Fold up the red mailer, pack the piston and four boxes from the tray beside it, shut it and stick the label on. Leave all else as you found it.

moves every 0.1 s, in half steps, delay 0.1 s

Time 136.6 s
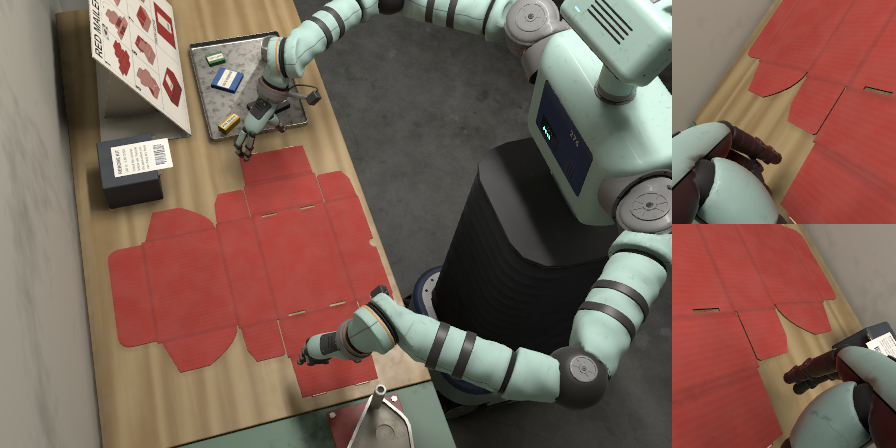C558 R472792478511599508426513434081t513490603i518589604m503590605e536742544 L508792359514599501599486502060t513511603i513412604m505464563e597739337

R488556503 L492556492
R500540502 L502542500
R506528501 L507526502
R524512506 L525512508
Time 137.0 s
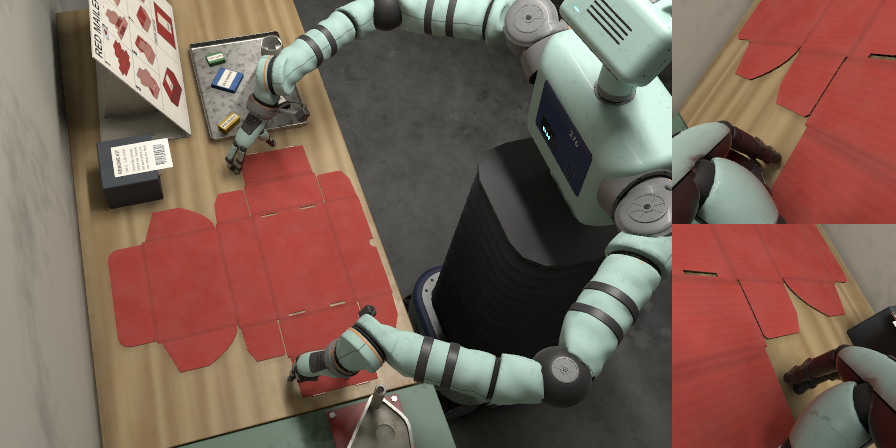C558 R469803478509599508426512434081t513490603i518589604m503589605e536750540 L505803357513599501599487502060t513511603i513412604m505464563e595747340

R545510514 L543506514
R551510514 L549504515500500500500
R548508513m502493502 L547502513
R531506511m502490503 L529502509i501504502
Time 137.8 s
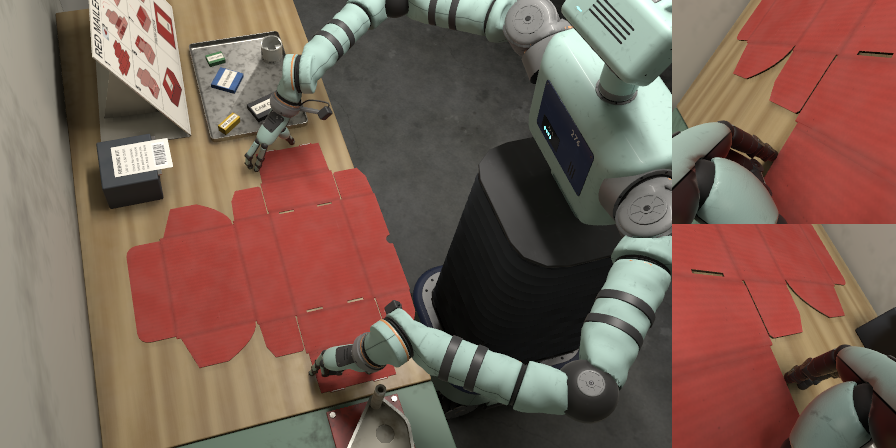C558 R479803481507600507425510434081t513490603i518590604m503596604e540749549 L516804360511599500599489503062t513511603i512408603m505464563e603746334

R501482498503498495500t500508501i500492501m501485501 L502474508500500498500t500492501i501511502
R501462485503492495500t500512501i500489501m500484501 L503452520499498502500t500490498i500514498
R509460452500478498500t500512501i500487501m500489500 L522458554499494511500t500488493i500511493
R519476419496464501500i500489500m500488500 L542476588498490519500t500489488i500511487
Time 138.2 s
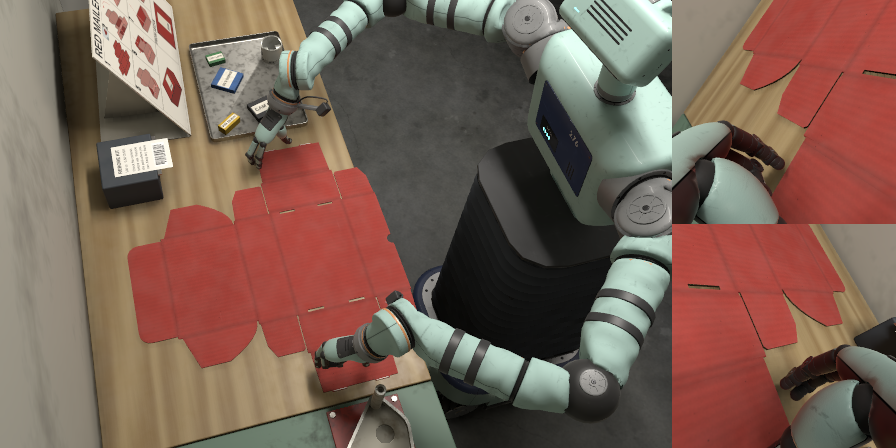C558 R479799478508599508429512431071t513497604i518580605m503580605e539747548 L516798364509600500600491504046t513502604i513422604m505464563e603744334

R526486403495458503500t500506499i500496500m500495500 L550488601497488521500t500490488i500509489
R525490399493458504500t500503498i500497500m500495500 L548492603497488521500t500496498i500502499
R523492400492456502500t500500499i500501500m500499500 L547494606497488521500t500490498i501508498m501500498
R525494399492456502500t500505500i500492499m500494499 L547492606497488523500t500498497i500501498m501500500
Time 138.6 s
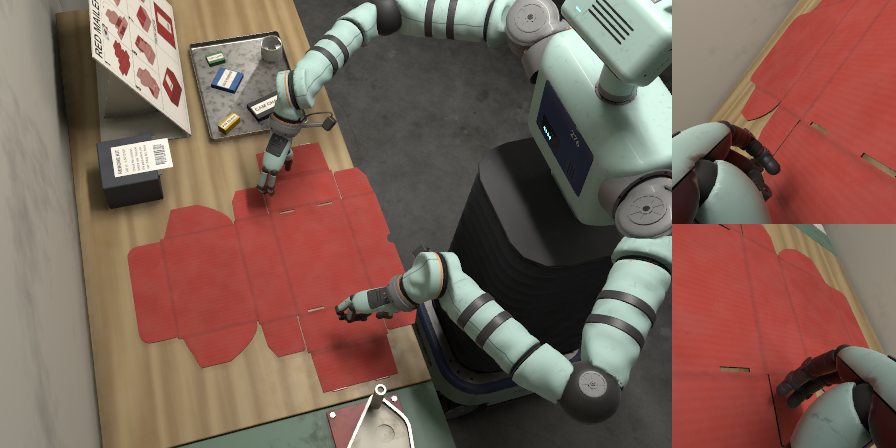C558 R483796457504600506454507411054t513506605i518573606m503572605e535750536 L526796386492600497599508513032t513491594i513430595m505464563e604746334

R525492401493456504500t500502500i500499500m500498500 L547492606497488523500t500493497i501507496m500500499
R526494405493458504500t500507500i500497500m500498500 L549494605497488521500t501487495i502513493m500500498
R522512421495466503500t500501500i500501500m500501500 L549494605495488522500t500502499i500498500m500499500e445568577
R517532442497474503500m500501500 L546498602495488522500i499494501m500500501e455578592
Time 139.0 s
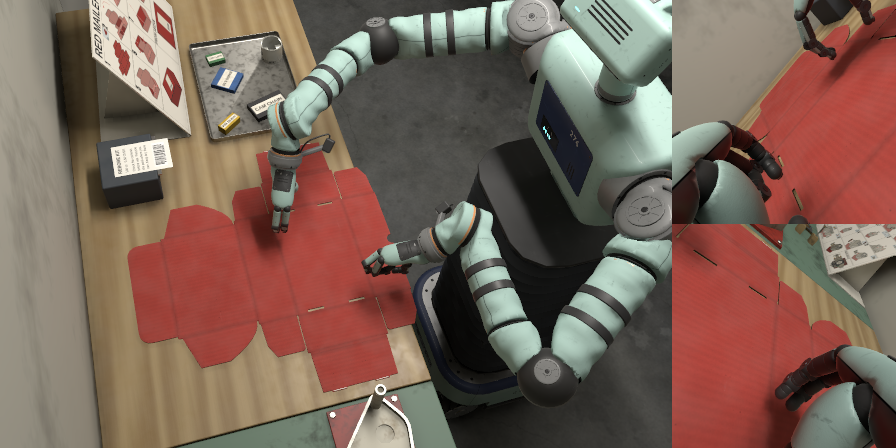C558 R488796435501600502485502401047t513509605i518570606m503569605e532753519 L536795409475597494594526521016t513481591i515442589m505464561e594758343

R509536469497486503500 L539520585496490517500e475580584
R504534491 L529546561497494513500
R502526501 L516556531
R502518501 L506554509
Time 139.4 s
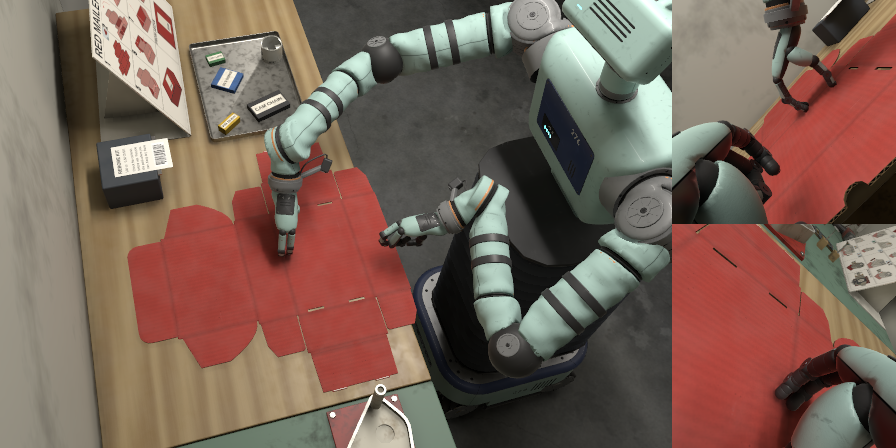C558 R489803429500600500494500400048t513509605i518569605m504569605e534757509 L543801425464593490589537526028t513489591i513433591m505464562e589774361

Ri500501500 L500534500500500500500e498496499
Le493494498
R501518504 L498500499
Ri501502501
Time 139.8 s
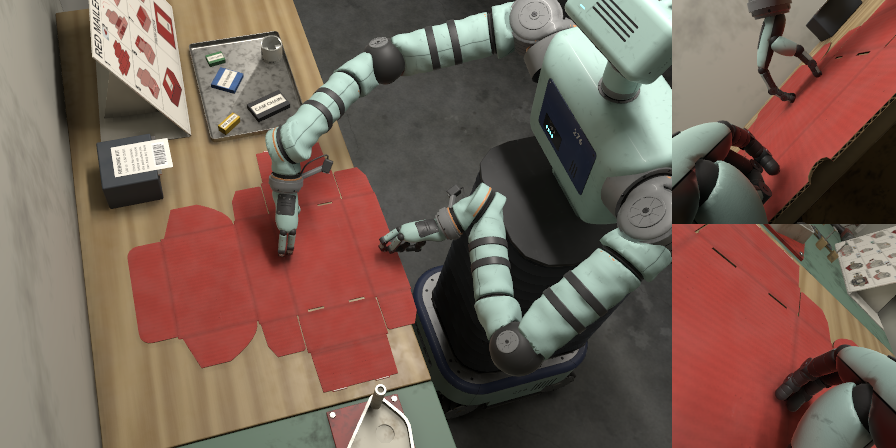C558 R489804428499600500494499400048t512508604i517569605m503569605e534758509 L543807426464593489589538526028t513489591i513432591m505464562e589776362

Rm500502501
Ri501502501
L498498499
Ri501503500
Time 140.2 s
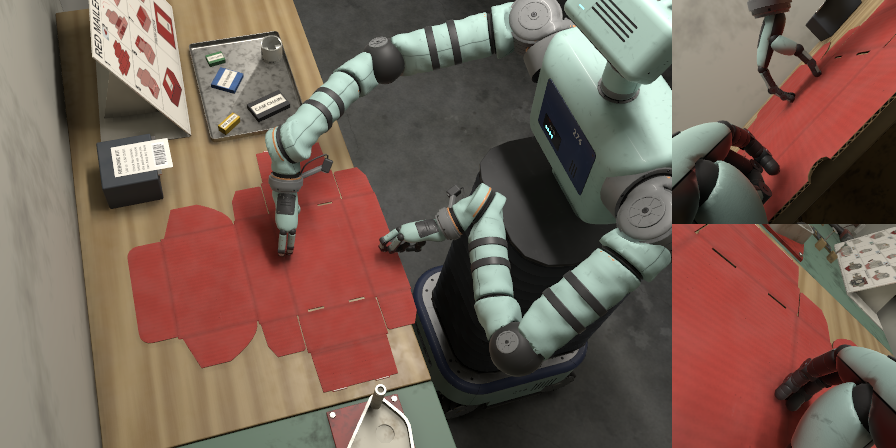C558 R489803429500600499494499400048t512509604i517569605m503569605e534758509 L543807426464593490589538526028t513489591i513432591m505464562e589776362

Rt501500500 L498498499
Rm500502501
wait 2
R502524501i501503501 L486506495
R502528501 L471512491
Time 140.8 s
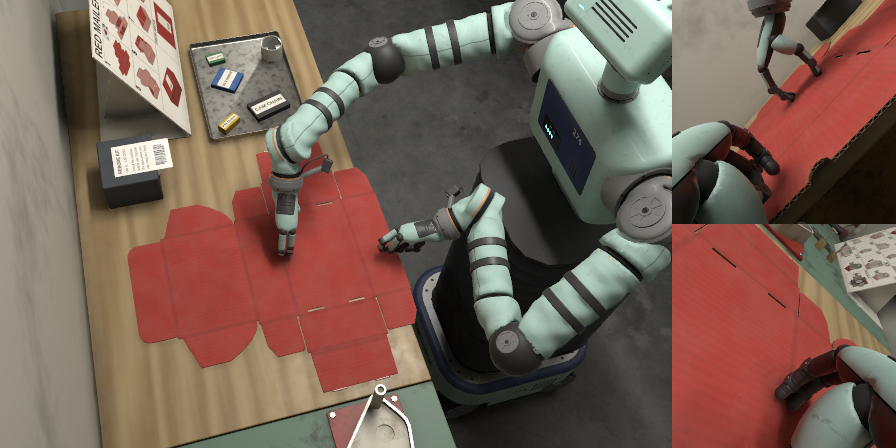C558 R489804429499600499494499400048t513509604i518569605m504569605e534758509 L543807425464593489589538526028t513489591i513432591m505464562e589776362

Ri501504501m500503501 L466508488
Rt501501501 L467496490501498498500e484472496
Ri501505500 L473474492502500493500e484470494
L482454494504500484500e485468491
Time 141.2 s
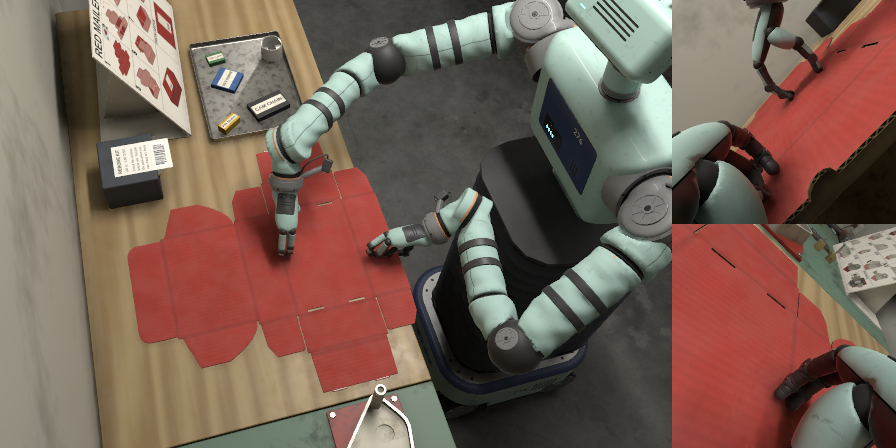C558 R489803429499600498494498400048t513508604i518568606m504569605e534758509 L536809423464593489589537527028t513489591i513432591m505464562e586771361

Rm500504501 L475444492508500475500e481458490
L462440487509500471500e477444489
Ri501506500 L451444483506500476500t499498499
Rt501501500 L442452481505500486500
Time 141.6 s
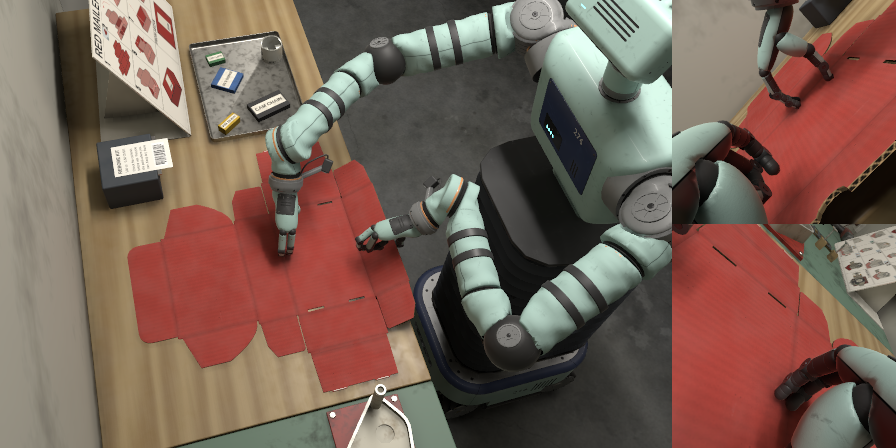C558 R489803429499600500494500400048t513509605i518569605m504569605e534758508 L532799422480598494594521528030t514491591i513432591m505464562e582762359

L435468479502500493500t499497499
Rm499504500 L431482478501500498500
L431500478t499497498
L435516479t499497498
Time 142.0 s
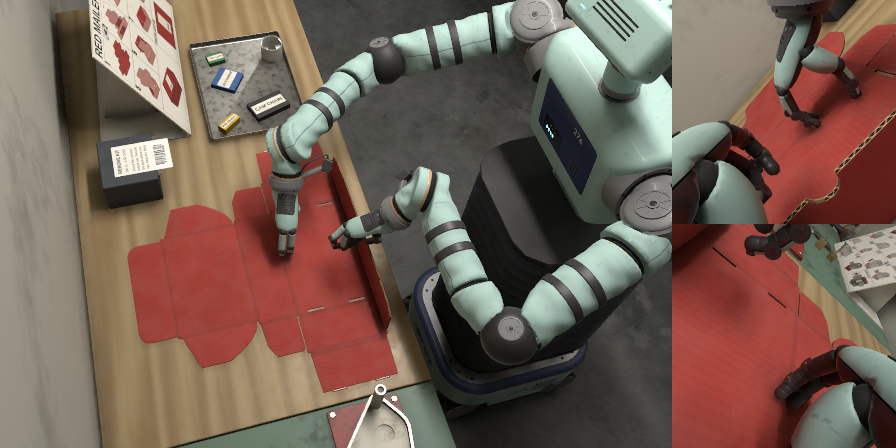C558 R489803429499600499494499400048t513509604i518569605m504570605e534758508 L519792418487599496595514528030t513490591i513432591m505464562e579755359

Ri501506500 L446528482t499497498
Rm500502501 L459536485
L470536489
L476538487
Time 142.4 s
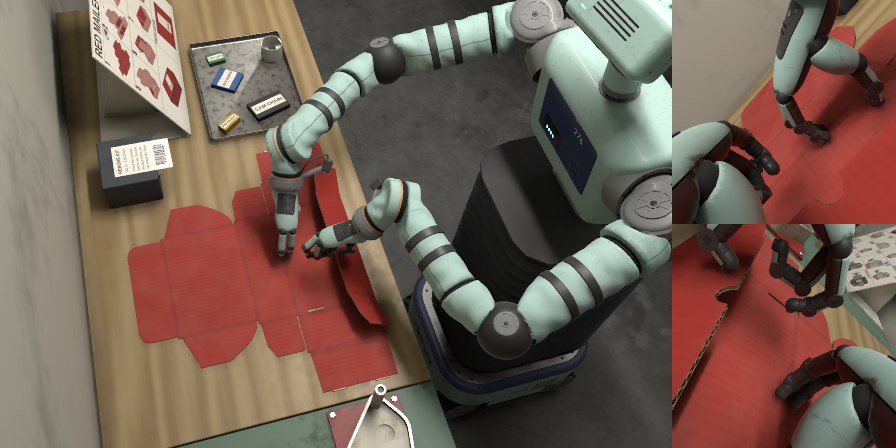C558 R490804429499600499494499400049t512509604i517570605m503572605e534758508 L508796415487599496595514528029t512489590i513432591m505464562e578756361

R498528500t503500501i502504500m501500501 L498520490t501497499
Rt506499501i501501500 L518504491e510498483
L544488485t500498499
R499528502501500498500t503504500i499498500m500500501 L568478475
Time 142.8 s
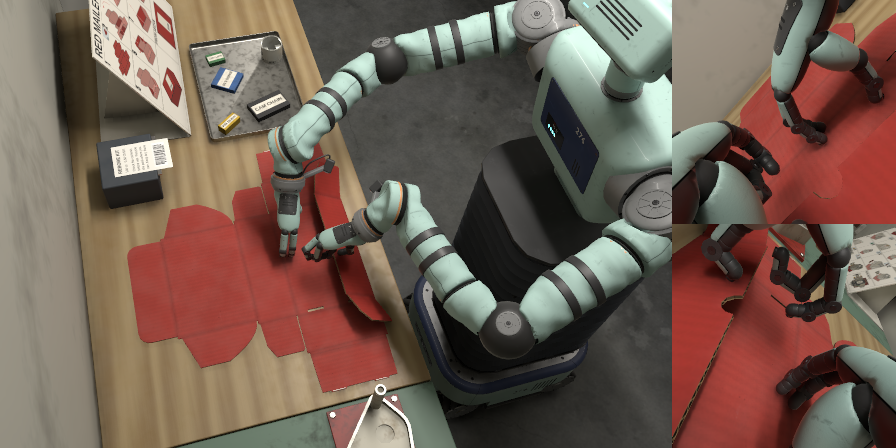C558 R490804429499600499494499400051t510509604i519574605m504571605e534758508 L509797415487599496595514529026t513486590i513432591m505464562e579756361

Rt501511499i498494500m499499500 L580484464t500501500
Rt502518498i498490500m499497500 L580494456t500502500
R499528506t502519498i498489500m500496500 L570504458
Rt502517499i499490500 L555510466t500502500
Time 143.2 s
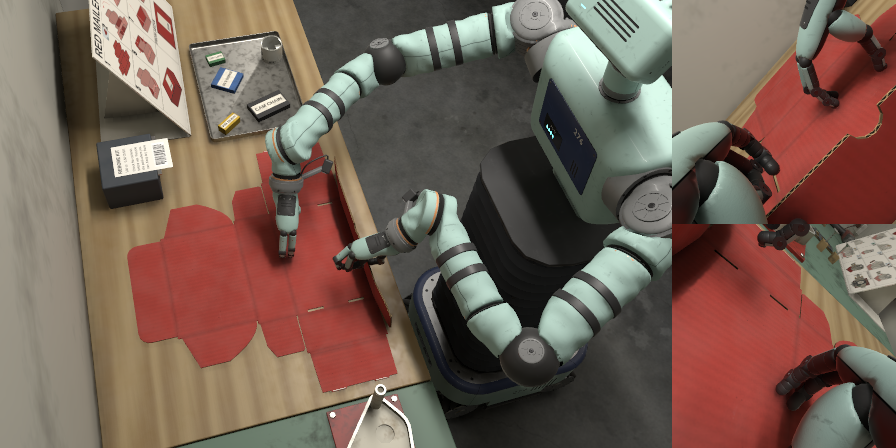C558 R490804428500600499495499400051t511508604i519573605m503570605e534758508 L525794407485599496595515528026t513487590i513432591m505464562e588756349

Rt502514499i499491500m500497500 L531508482
Rt502509500i499492500m500499500 L509502496t500501500
Rt502507500i499494500
Rt502505500i499495500m500501500 Lt500501500
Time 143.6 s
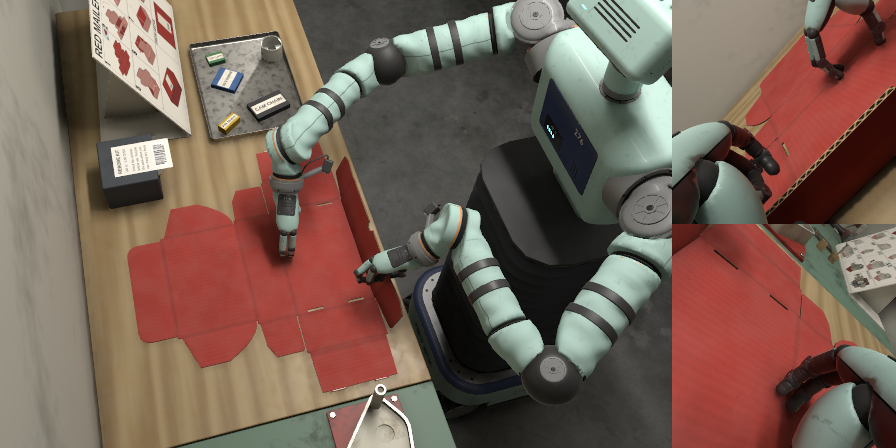C558 R490804428500600499494499400048t511510604i518573605m504567605e534758508 L532795402486599496595515528028t513488590i513432591m505464562e594756344

Rt502504500i499496500
Rt502503500 L500500500
Rt502502501i499497501m500502501 L507504486499500502500
L519512460497500505500e539494468
Rt502501501 L521514441498500507500e555488458
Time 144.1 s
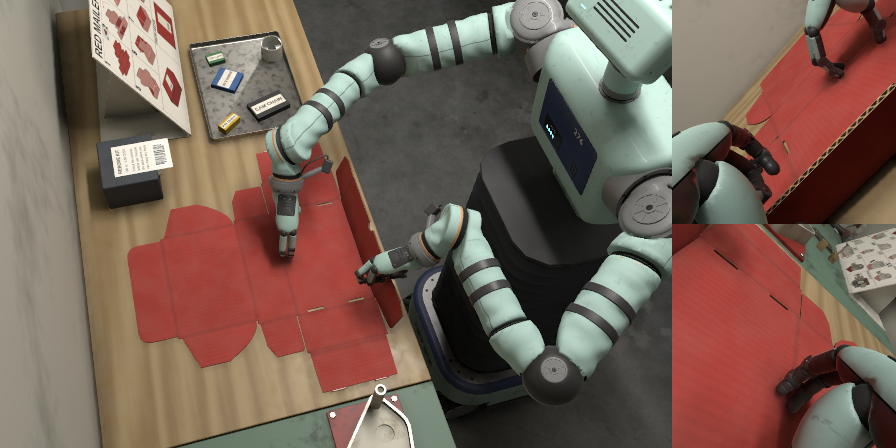C558 R490804428500600499494499400049t511509604i518573605m504567604e534758508 L533795401485599496595515528028t513489590i513432591m505464562e595756343

Ri499498500 L510510432498500509500e560484458
Rt502501500 L487500439
Rt502503500i499497500 L460488456
L441482477
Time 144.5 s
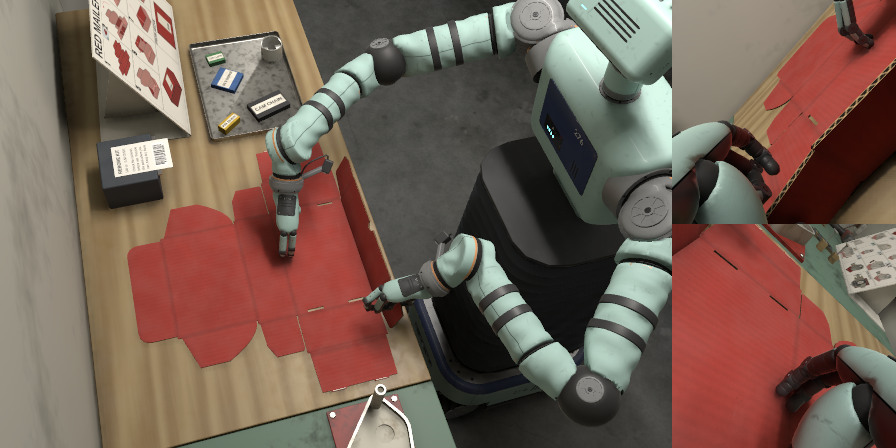C558 R490804428500600499494499400049t511509604i518572605m504568605e534758508 L535797388480598494594521528028t513489590i513432591m505464562e606752334

Rt502502500 L432480500
Ri499498500 L435482520
L442484539
L455488552
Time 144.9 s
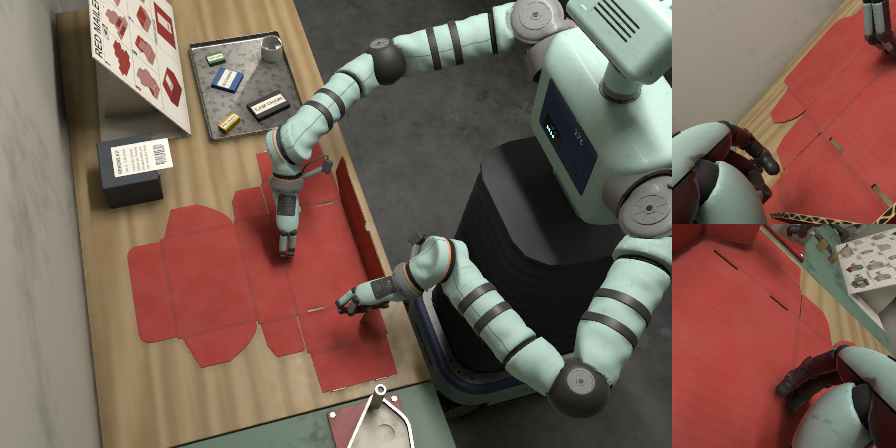C558 R490804428500600499495499400049t511509604i518572605m504568605e534758508 L522794387481598494594520528029t513489590i513432591m505464562e599751338

Rt502501501 L470494563e449508543
L484502568e455510542
L498506568t501500500e464516540
L505508563e472518538
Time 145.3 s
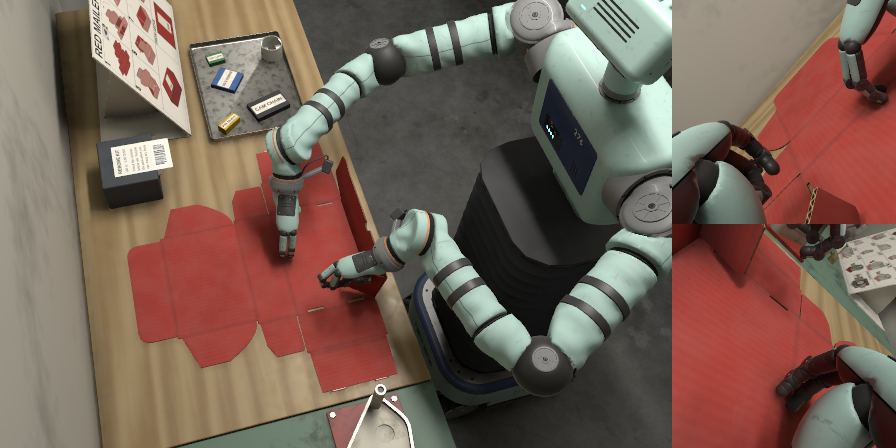C558 R490804428500600499494499400049t511509604i518572605m504568605e534758508 L515792399480598494594520528028t512489590i513432591m505464562e588753347

L505506554e475516533
L501502520t502500500e491506513
Ri499499500 L494496468e516492480
L495494429e536482454
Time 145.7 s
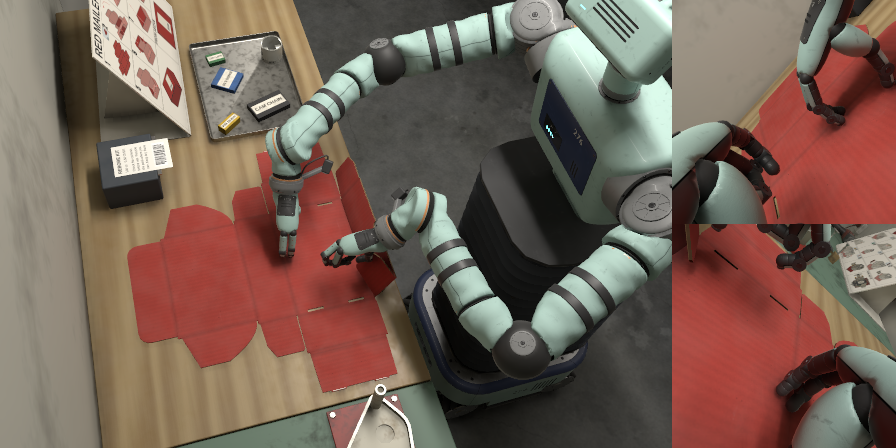C558 R490804428500600500495500400049t511509604i518573605m504568605e534758508 L516793409480598494594521528028t513489590i513432591m505464562e584756353

L501494413e548480445
L511496419t499500500e551482448
L520500437e547486457
L517502461e535492473
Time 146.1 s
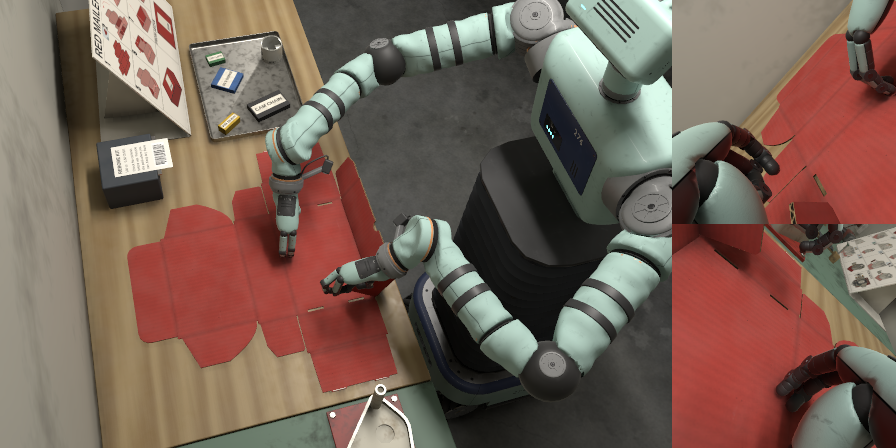C558 R490804428500600500495500400049t511509604i518572605m504568605e534758508 L517792393480598494594521528028t514489590i513432591m505464562e593752342

L506502484e514496490
hold
hold
hold
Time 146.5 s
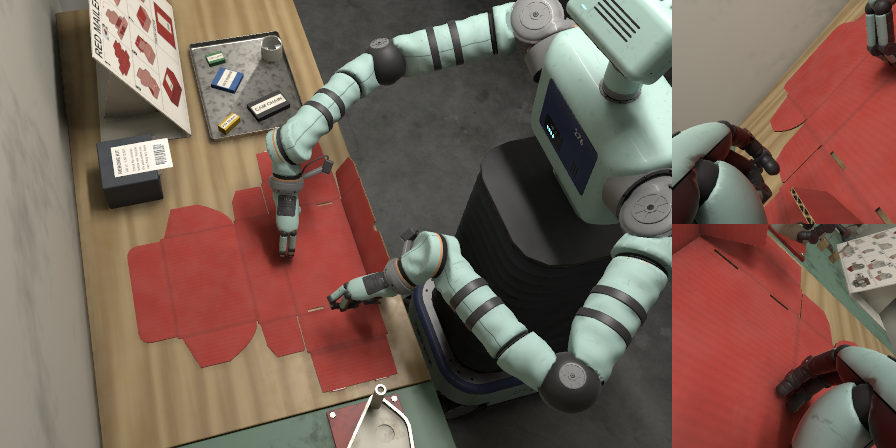C558 R490804428500600500494500400049t511509604i518572605m504568605e534758508 L520793387480598494594521528028t513489590i513432591m505464562e598750339

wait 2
L497500503
hold
L496500501
hold
